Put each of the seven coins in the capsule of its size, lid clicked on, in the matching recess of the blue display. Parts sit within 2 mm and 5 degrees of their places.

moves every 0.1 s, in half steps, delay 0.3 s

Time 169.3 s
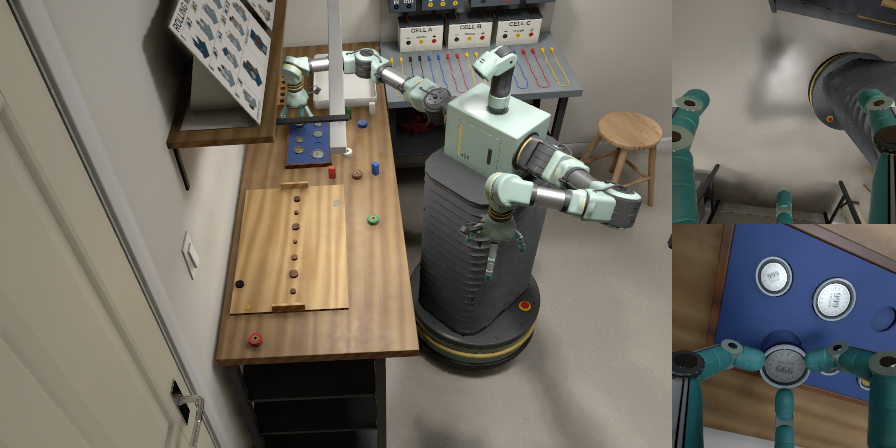C545 R439850743501600500482500402040t500473633i524515633m476515633e510792749 L584812521500600500435500576142t500582647i571459647m429459647e653764513

L503498500
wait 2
R503510503
R504524504
R504532504
R504530504
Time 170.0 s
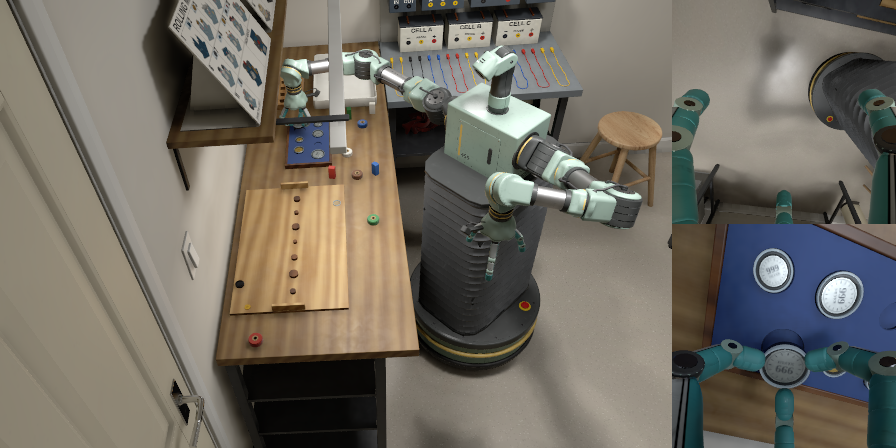C545 R438851743500600500482500402040t500473633i524515633m476515633e509793748 L585812521500600500435500576142t500582647i571459647m429459647e654764513

R504522501
R503516500
R503512500 L503498500
R503510500
R503506500
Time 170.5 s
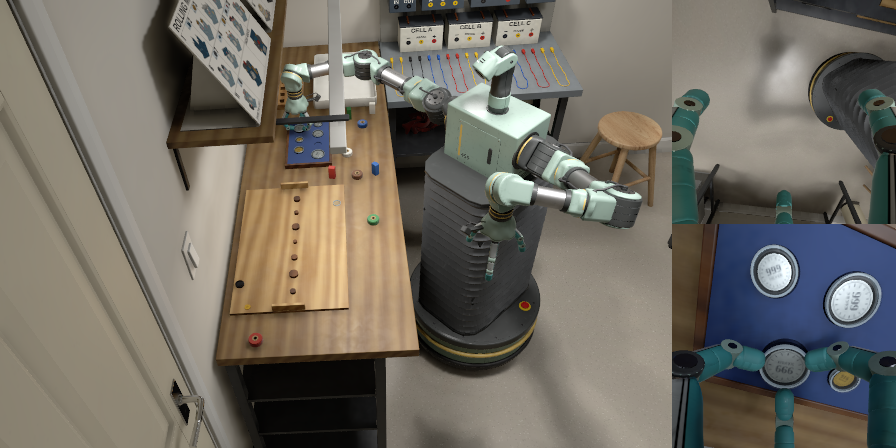C545 R439857744500600500482500402040t500473633i524515633m476515633e509793748 L585812521500600500435500576142t500582647i571459647m429459647e654764513

hold
Rt500507497i492495496m508494495
Rt500508496i491494495m509494494
Rm510493494
hold
Rt500504499i495497498m505496498
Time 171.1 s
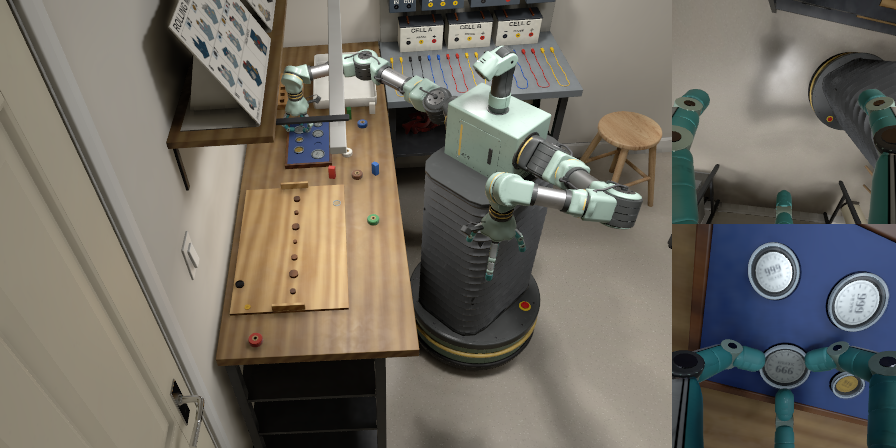C545 R439859744500600500482500402040t500473633i524515633m476515633e509794748 L585812521500600500435500576142t500582647i571459647m429459647e653764513

R503498500t500500501i499500500m501500500
R503496500t500498500i501501500m499501500
R503494500t500497500i503502500m497502500
R503492500t500495500i504502501m496502502
R503490500t500494504i507504506m493504507
R503486500t500494505i506503506
R503482500i504501504m497501503
R501478499t500498502m499500501
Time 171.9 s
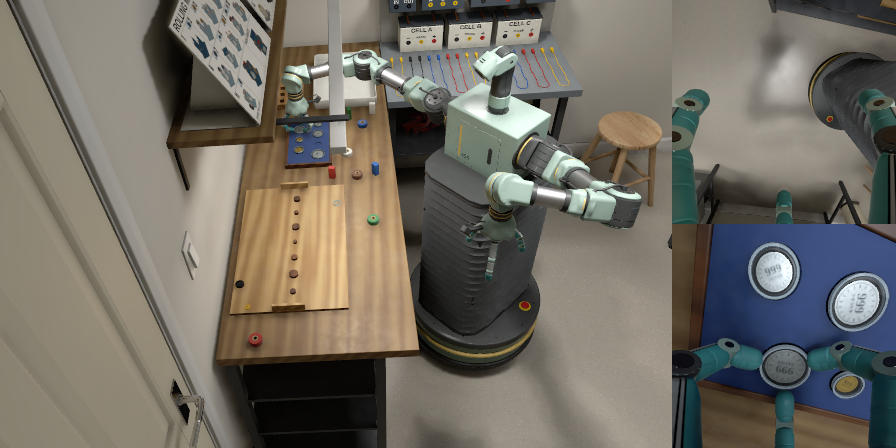C545 R439859744500600500482500402046t500470633i526517633m473516633e509794748 L584812521500600500435500576142t500582647i571459647m429459647e653764513

R503474500
R503462497
R504444493500496500500
R504426477500494500500t500499501
R507410453500490500500
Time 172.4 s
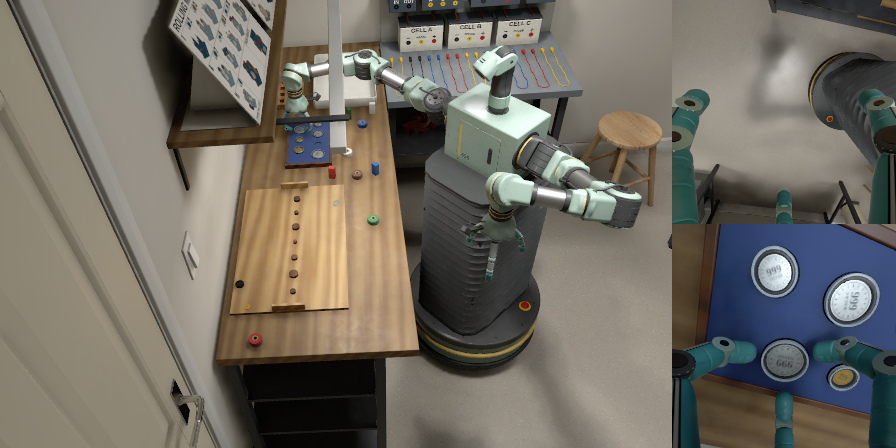C545 R439856744500600500482500402058t500464638i532519639m467519639e509793749 L585812521500600500435500576142t500582647i571459647m429459647e654764513

R510412423500490500500
R511428397500490500500
R512450379500492500500
R513470372500492500500
R513484375500490500500
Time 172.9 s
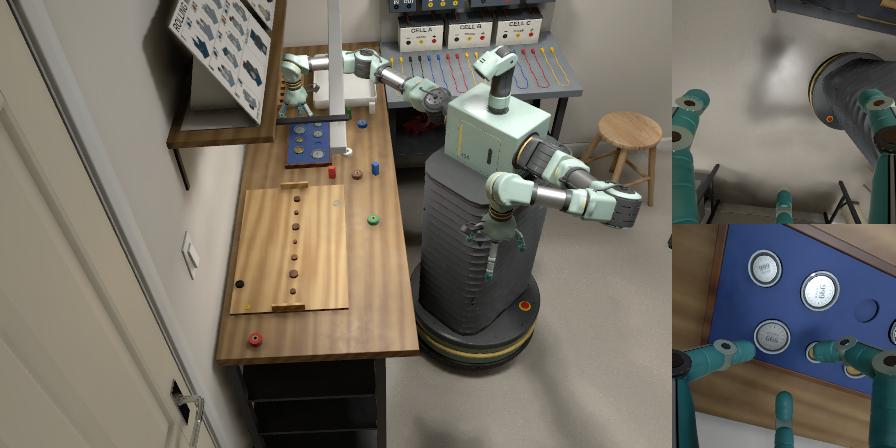C545 R439842738500600500486500401059t500463639i532519639m467519639e508792748 L585812521500600500435500576142t500582647i571459647m429459647e654764513

R512492390500490500500
R510496417500492500500
hold
R506496478
hold
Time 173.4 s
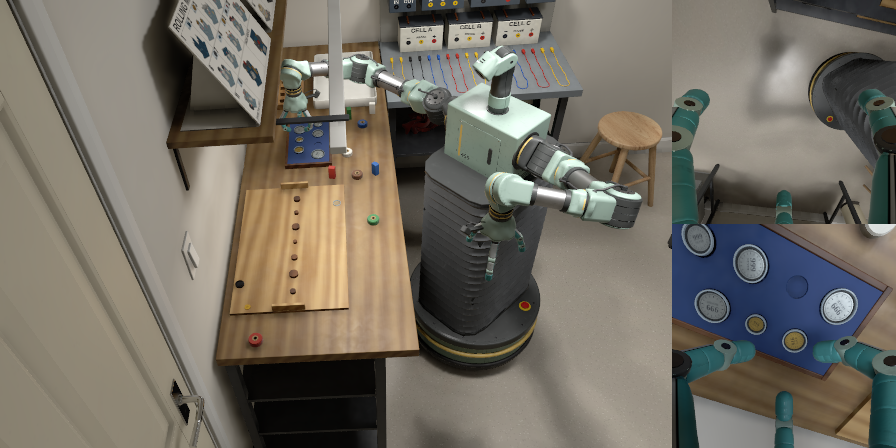C545 R441836716500600500491500400059t500463639i532519639m467519639e503795743 L585812521500600500434500576142t500582647i571459647m429459647e653764513

R504498498
hold
hold
hold
B505503503
B513507508
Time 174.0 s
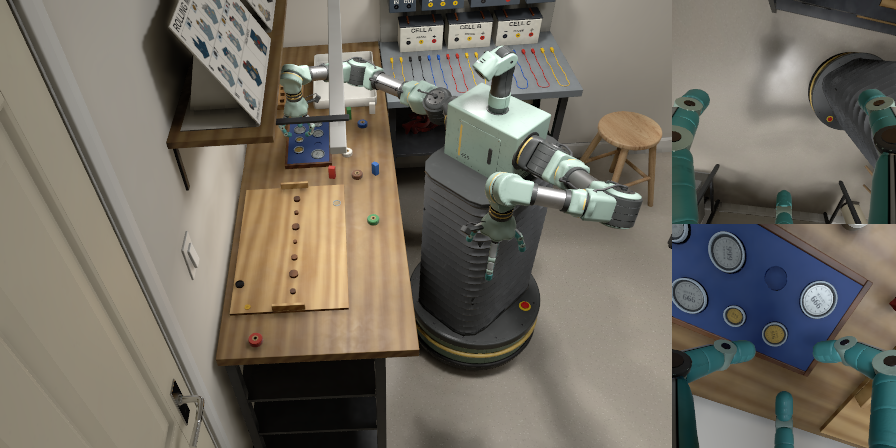C545 R442836708500600500494500400059t500463639i532519639m467519639e501796741 L585812521500600500435500576142t500582647i571459647m429459647e654764513

B522513515
B530518521
B539524526
B546528531
B551532535
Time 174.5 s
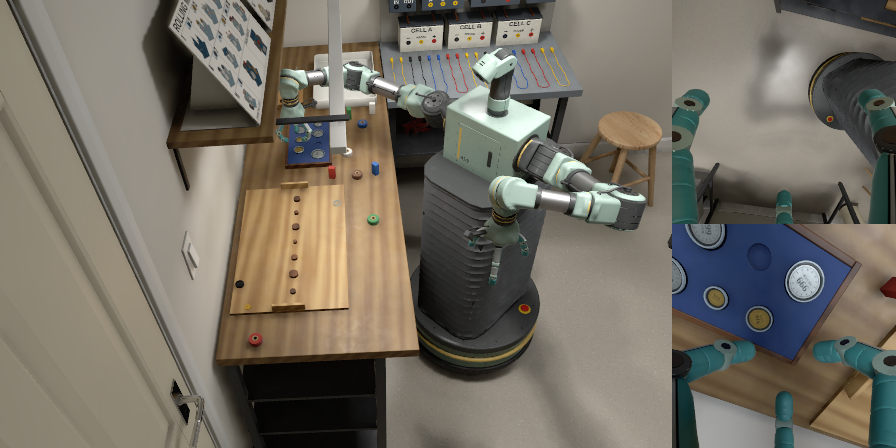C545 R438836697500600500497500400059t500463639i532519639m467519639e497796733 L586811515500600500432501574142t500582647i571459647m429459647e654764508

B555534538
B557535539
B558536540
B558536540
B556535539
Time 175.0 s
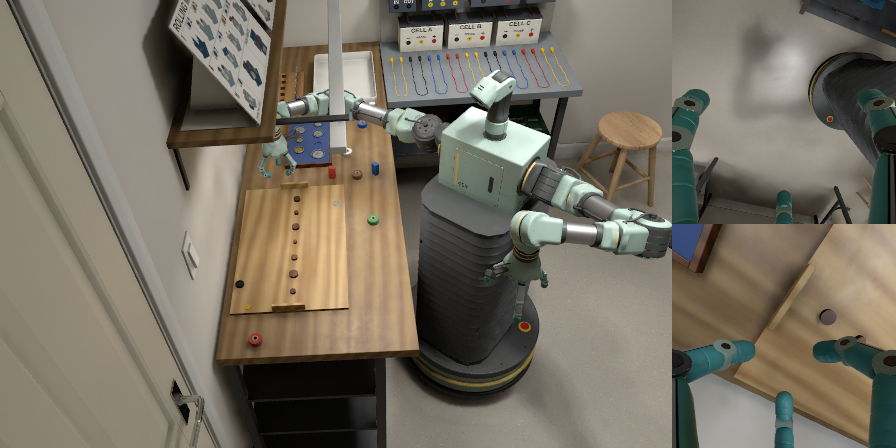C545 R424836646500600500509500400059t500463639i532519639m467519639e480796693 L594812483500600500424500565142t500582647i571459647m429459647e662764487

B553532536
B548529532
B541525528
B533521523
B525515517
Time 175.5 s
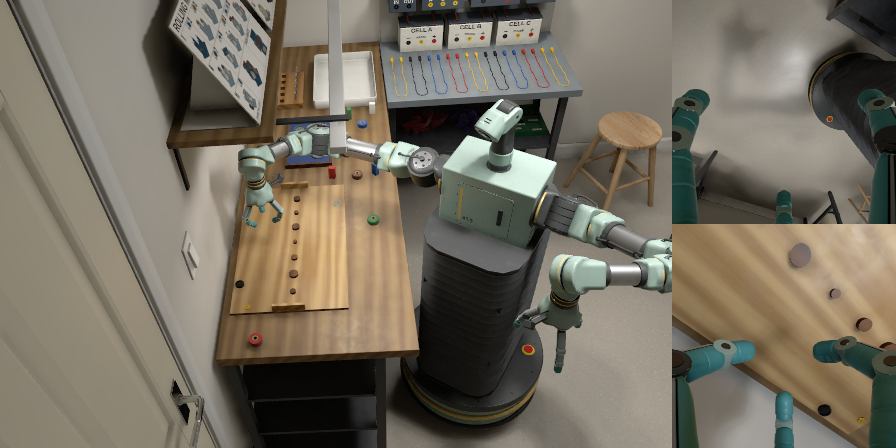C545 R417836588500600501523500403059t500463639i532519639m467519639e465796641 L607812449500600500416500554142t500582647i571459647m429459647e674764463

B516509511
B507504505
hold
hold
hold
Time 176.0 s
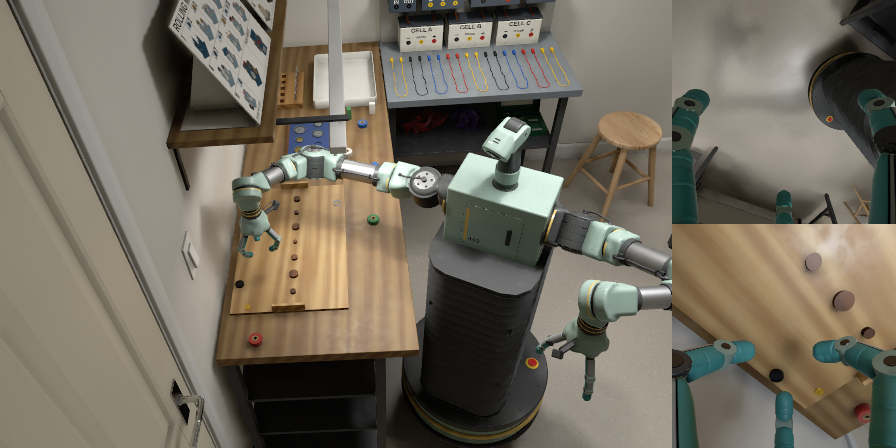C545 R417836560500600501529501404059t500463639i532519639m467519639e461796613 L615812434500600500412500548142t500582647i571459647m429459647e683764451

hold
hold
hold
hold
hold
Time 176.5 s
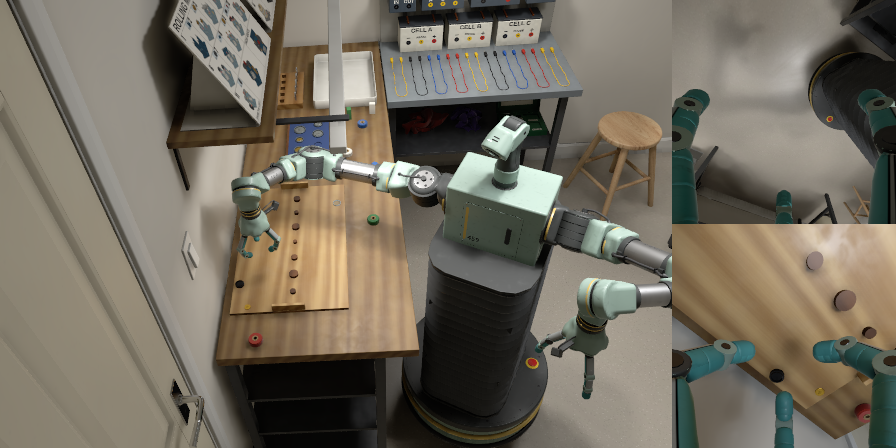C545 R416836561500600500529500404059t500463639i532519639m467519639e460796612 L615812435500600500412500548142t500582647i571459647m429459647e683764450

hold
hold
hold
R497504479500494500500t500505496i493496494m507496494
R490514454500490500500t500512493i490494494m510494493
R483524423500486500500i491494495m510494495
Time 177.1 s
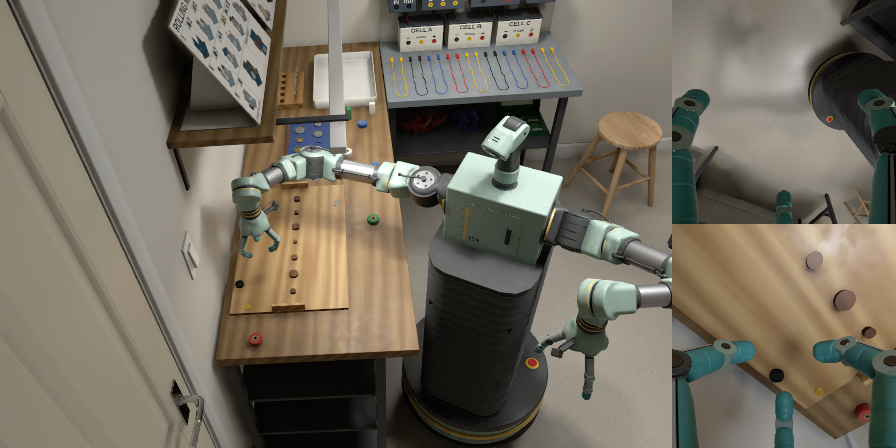C545 R416836561500600500529500404059t500463639i532519639m467519639e461796612 L615812435500600500412500548142t500582647i571459647m429459647e683764450

R476532404500484500500i493495498m508495498e471528404
R473538390500484500500t500502499e473520392
R470538387499484501500t500502500e475510387
R472542387500484503500t500503500e481508384
R474546394500484503500t500498501i498499500m501499500
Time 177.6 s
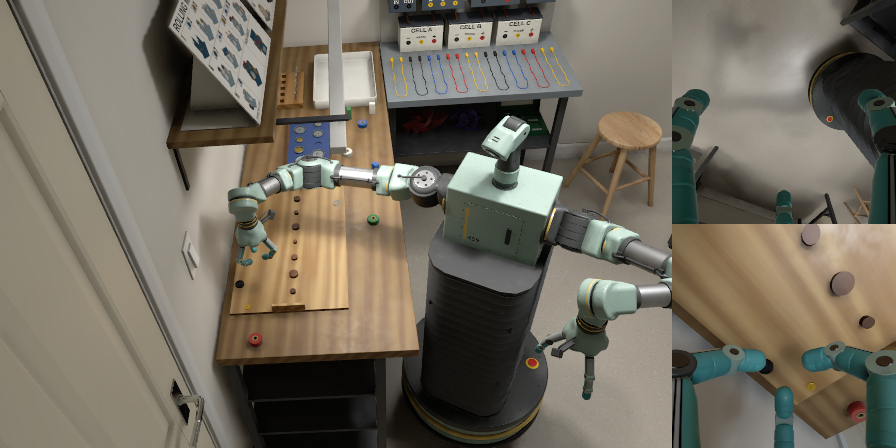C545 R414840551501600500535500406035t500474633i522512633m478513633e457800603 L615812435500600500412500548142t500582647i571459647m429459647e683764450

R479552412500484503500t500502500i499500500m501500500
R484552434499484501500m500501500
R491538462m499500500
Rm499500500
hold
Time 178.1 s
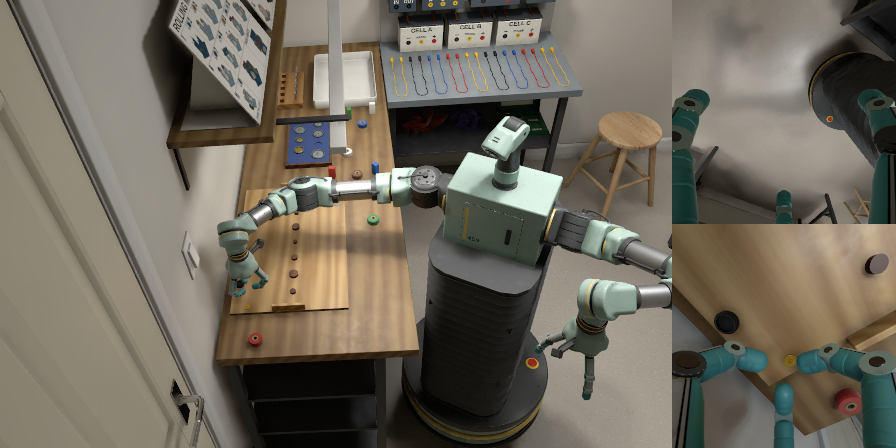C545 R408848531501600501544500410029t500475633i519510632m481511633e454802581 L615812434500600500412500548142t500582647i571459647m429459647e683764450

hold
hold
hold
R503514500
R501532499
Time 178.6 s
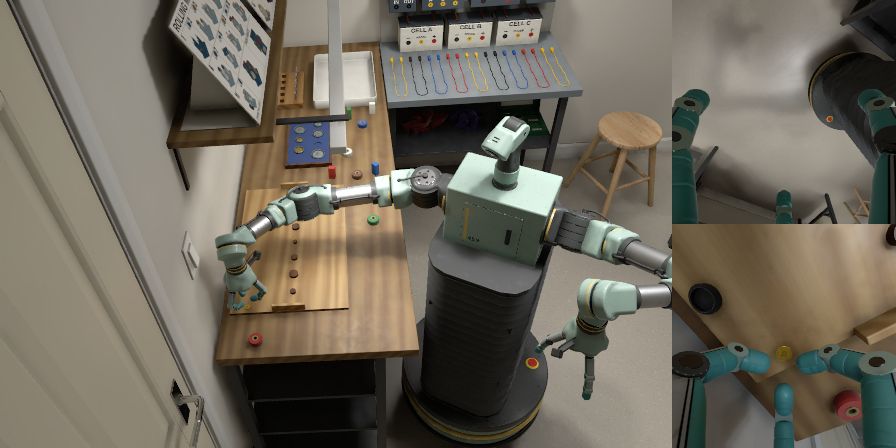C545 R406854524500600500549500413028t500478633i518511632m481511633e454805576 L615812435500600500412500548142t500582647i571459647m429459647e683764450

R503540497
R501538499
R503528500
R503520500
hold
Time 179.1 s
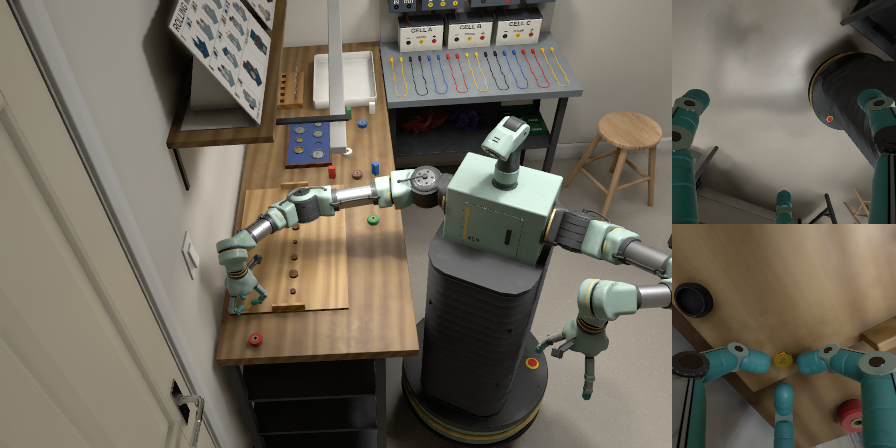C545 R406859524500600500549500413028t500478633i518511632m481511633e454807575 L615812434500600500412500548142t500582647i571459647m429459647e683764450

hold
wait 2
Rt500505500i496498500m504498500
hold
Rt500504500i496498500m504498500
R503500503t500503500i496498500m504498500
